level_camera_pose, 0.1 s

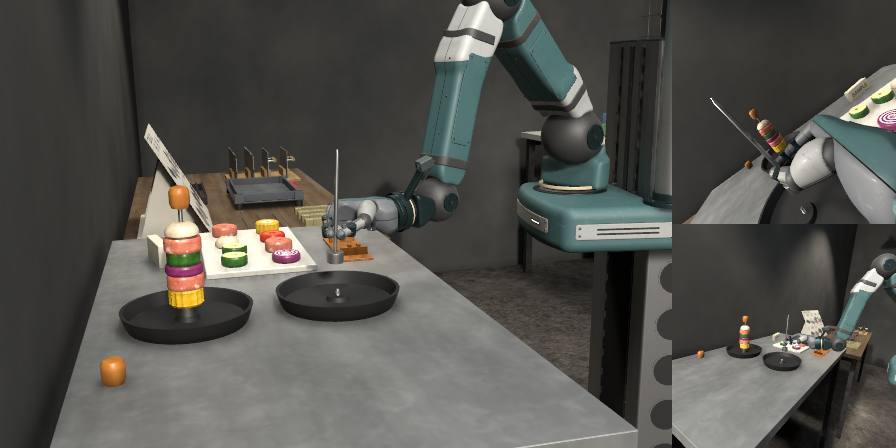R -6 247 1076, -30 17 -94, -95 -4 30, 0, tips 16 38 124, 16 54 125, 6 44 63. Base. Camera 1200, -1 21 98, 100 3 0
R498562519470517406405496530000t500500500i500500500m500500500 B500500500

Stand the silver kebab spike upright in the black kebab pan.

R498567516471511405404500529000t501509497i501491497
